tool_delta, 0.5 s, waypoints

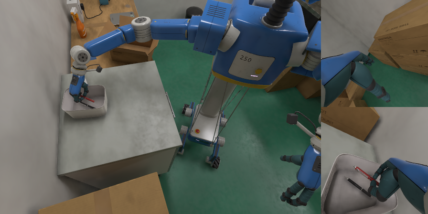R -368 739 487, 0 100 0, -42 0 -91, 0, tips 18 35 106, 19 55 108, 7 45 65. L 389 523 79, 0 100 0, 30 0 95, 96, tips 15 12 123, 21 -106 124, 4 -106 125. Base. Camera 1731, 3 86 51, 100 -4 0

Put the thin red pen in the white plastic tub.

R500500578t501503498i500497498m500500500 L501500500500500500500 B500500500
